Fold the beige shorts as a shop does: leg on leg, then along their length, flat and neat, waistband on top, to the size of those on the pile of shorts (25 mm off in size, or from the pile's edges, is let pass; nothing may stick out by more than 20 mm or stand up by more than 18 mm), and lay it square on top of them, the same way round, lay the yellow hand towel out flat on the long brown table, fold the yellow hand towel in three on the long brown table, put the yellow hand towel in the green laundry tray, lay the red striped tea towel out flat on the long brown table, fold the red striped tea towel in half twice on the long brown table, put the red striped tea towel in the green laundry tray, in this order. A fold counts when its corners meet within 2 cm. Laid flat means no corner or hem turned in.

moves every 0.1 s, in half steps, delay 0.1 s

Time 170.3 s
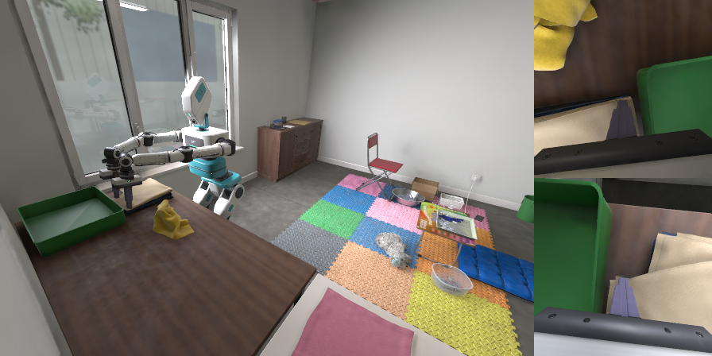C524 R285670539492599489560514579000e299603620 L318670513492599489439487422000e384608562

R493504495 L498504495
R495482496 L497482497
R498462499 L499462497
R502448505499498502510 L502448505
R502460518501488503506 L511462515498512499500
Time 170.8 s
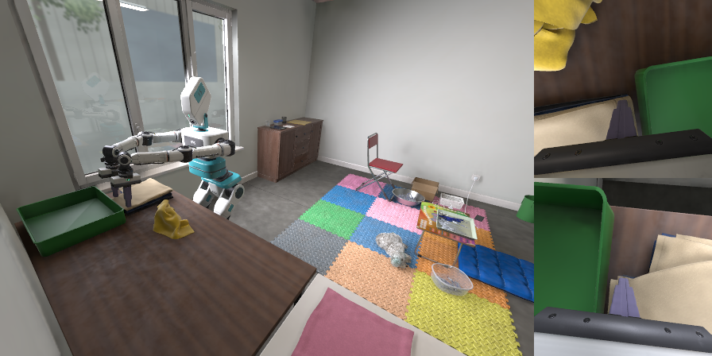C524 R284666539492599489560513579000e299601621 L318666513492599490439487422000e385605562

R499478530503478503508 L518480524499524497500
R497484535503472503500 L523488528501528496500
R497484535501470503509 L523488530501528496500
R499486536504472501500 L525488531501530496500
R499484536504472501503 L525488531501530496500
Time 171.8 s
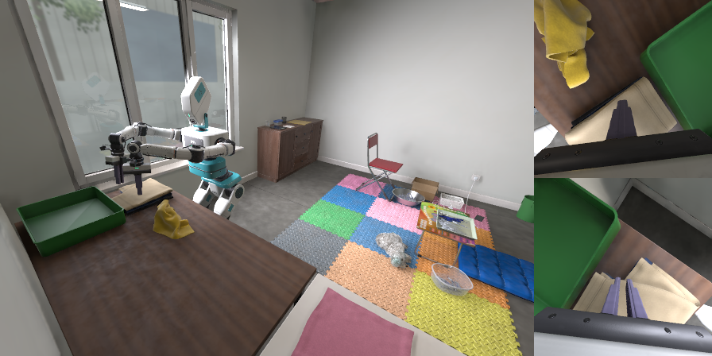C524 R283653556491599489516513598014e282589639 L329655527494600493409491459000e405601548

R499484536503472503503 L521488529501530496500
R497484535503472503500 L523488530502528494500
R499484536503472503503 L523490530502528494500
R502488533504472501500 L523498530501528496500
R504490527504472501503 L522506532501528498500
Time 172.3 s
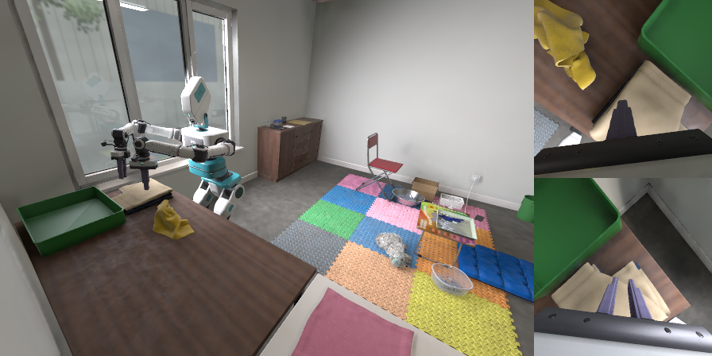C524 R283649566491599488489511599023e277587648 L335652536496600494401495486000e411600546

R505490526505472504500 L522510532503530497500
R505490526505472504500 L522510532503530497500
R505490526503472503500 L522510532501528496500
R506492528503470503505 L522510532501528496500
R504492527503470503500 L524510533503530497500
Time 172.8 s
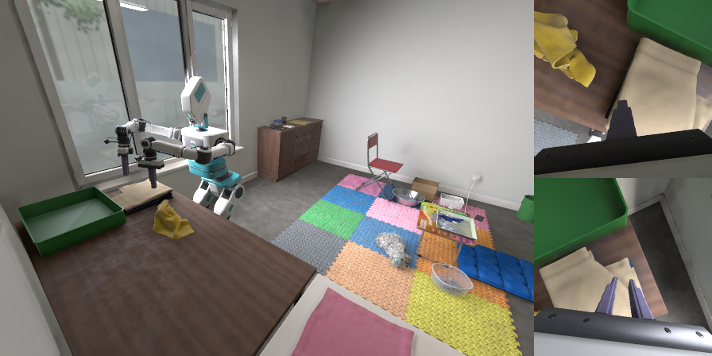C524 R285646573491599489462507592026e274586654 L341654544497600496401497513000e417602544

R505490526504472501503 L524510533503530499500
R505490526504472501500 L522510532501528498500
R507490526503472503503 L521510534501528496500
R506490528503472503500e495492524 L522510532503528497500
R507490526503472503503 L522510532503528497500
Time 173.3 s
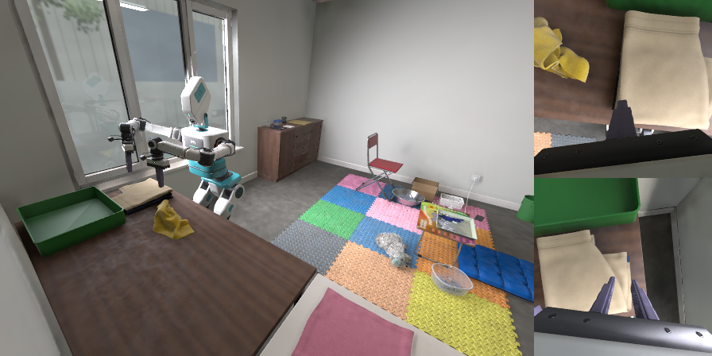C524 R286643581491599489438503578037e271586660 L347656554498600498409499540000e421604542

R505490526503472503500 L522510532501530496500
R503492525503474503500 L521512529501528496500
R502496516502484501500 L514524518501516498500
L504534506
L500540500
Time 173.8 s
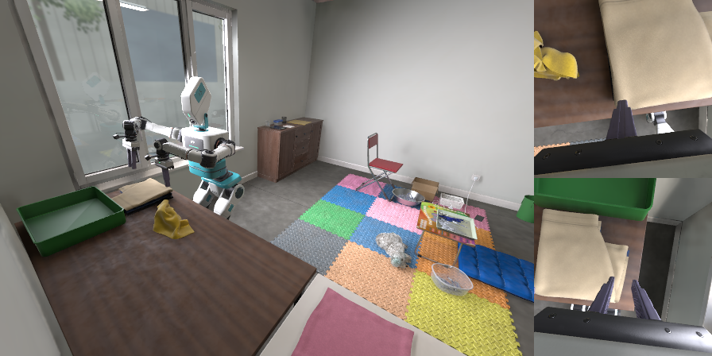C524 R287641587491599489421500561040e270585666 L353660561500600499421500561000e424606541

L500538500
L500528500
L498516499
L500514500
L500516500
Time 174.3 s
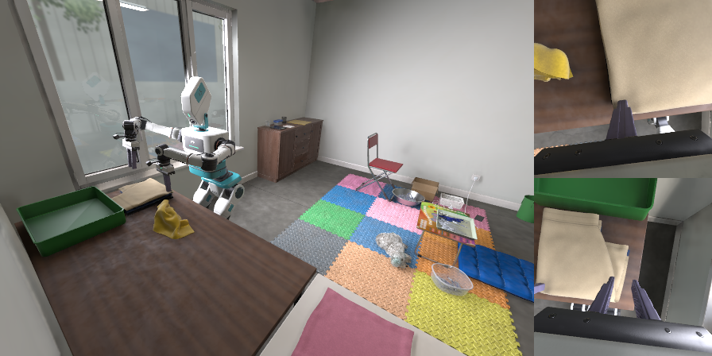C524 R287641587491599489421500561040e270585665 L353668561500600500421500561000e424610541

L501520498
L499524497
hold
hold
hold
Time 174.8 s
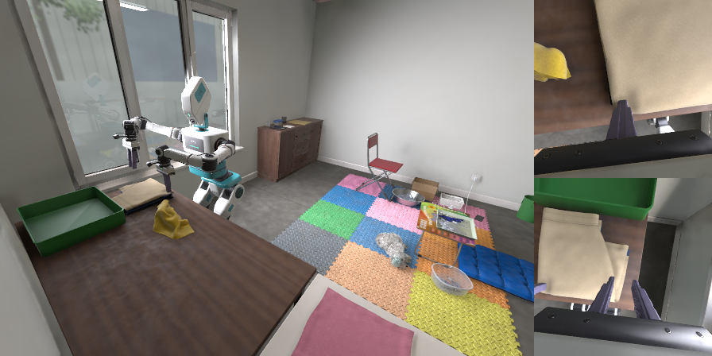C524 R287641588491599489421500561040e270585665 L353669562500600500421500561000e425611541

L501518496
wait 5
R500502496
hold
R499502497
hold
hold
R504514489503500499497 L501502498
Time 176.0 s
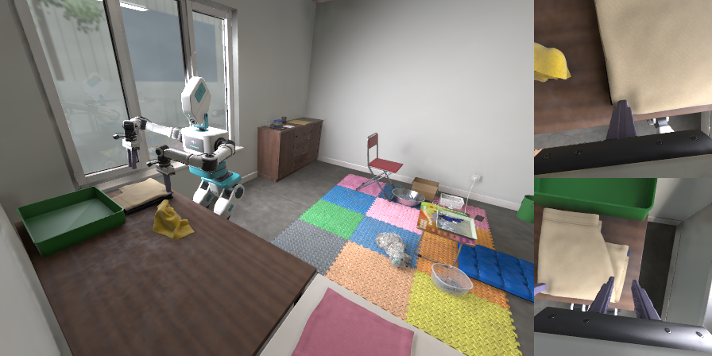C524 R287641587491599489421500561040e270585665 L353669562499600500421500561000e425611541

R510526480506500496497 L501484498
R512530479506500496500 L501470498
R514528480504500495496 L496462499500500500510
R518534475504500495500 L473472481
R522540470506498496500 L451490460500500500520
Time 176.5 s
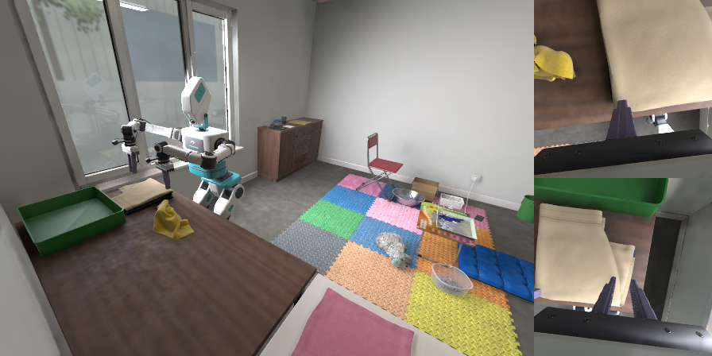C524 R291648582495600494421500561033e271587659 L352663561500600500421500561000e424608541

R521542467506500496500 L442498450
R523542468506500496497 L440496449500500500530
R523542468504500495500 L440496449
R520542471504500495500 L444498451
R513536484 L465510469
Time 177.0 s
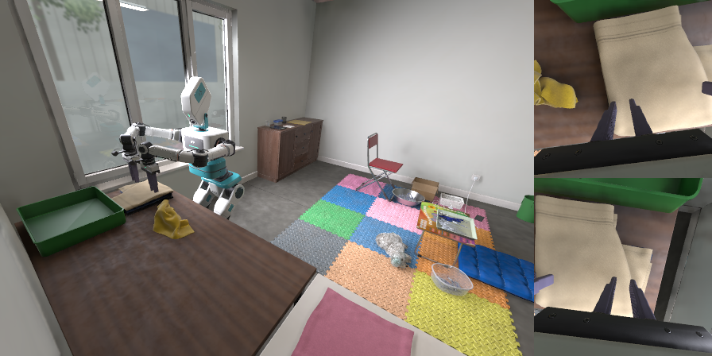C524 R297660573500600500421500561030e276592647 L336662547501600501421500561030e411606545

R505530493 L489522489
R501528498e498506499 L498528499
R500526500 L500526500
R500516500 L500518500
R499506502
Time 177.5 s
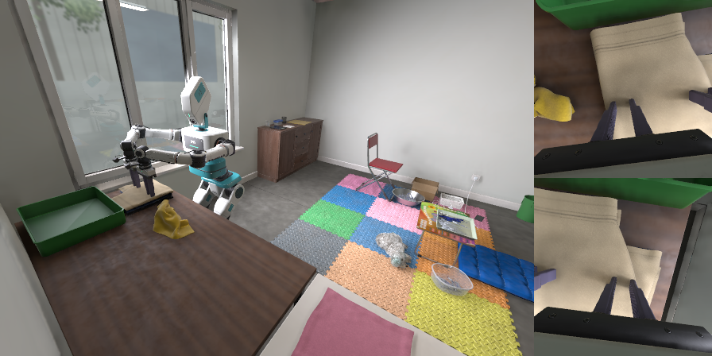C524 R298667572500600500421500561030e277596644 L333667545500600500421500561030e407608547

hold
hold
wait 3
R501500503
hold
R500500500
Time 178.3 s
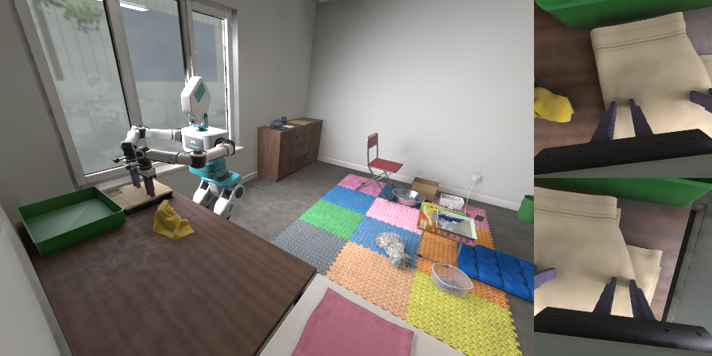C524 R298668572500600500421500561030e276596644 L333668545500600500421500561030e408609546

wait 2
R500504500 L500504500
R500508500 L500506500
R500508500 L500508500
R500508500 L500508500
R500510500 L500510500
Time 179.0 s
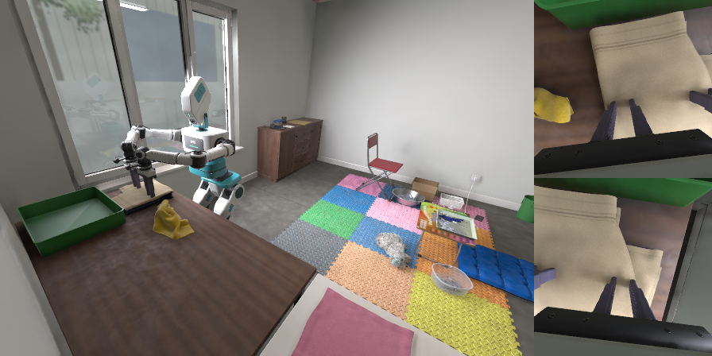C524 R298668572500600500421500561030e276596644 L333668545500600500421500561030e408609546

R500510500 L501510498
R500510500 L501510498
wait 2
R498510499 L499508497
R497510497 L498508495
R497510497 L496508494
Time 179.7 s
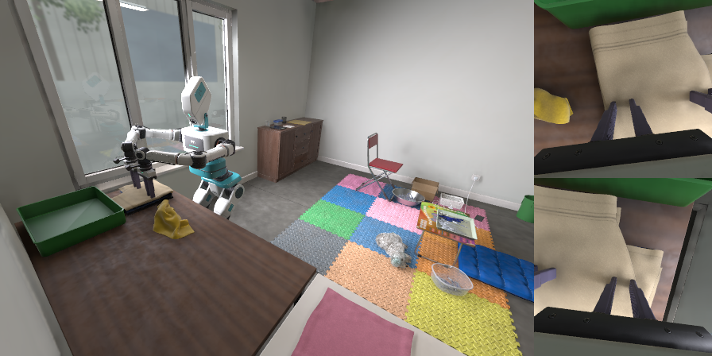C524 R298669572500600500421500561030e276597644 L333669545500600500421500561030e408610546

R495510496 L495508492
R494510493 L495508492
L495508492
R494510493 L495508490
R492510493 L495508490
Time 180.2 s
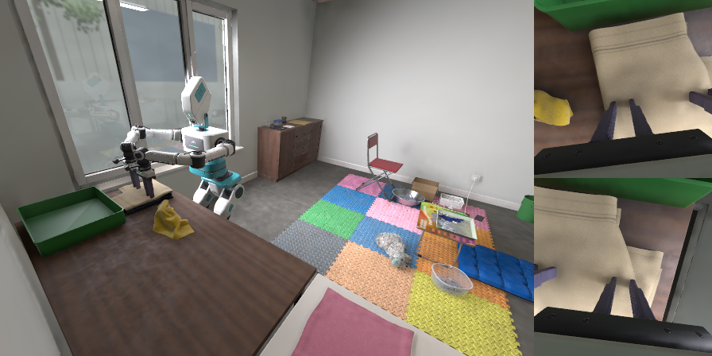C524 R298669572501600500421500561030e277597643 L332669544500600501421500561030e406609547

L495508492
hold
hold
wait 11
R498510499 L501508498
R500510500 L502508501
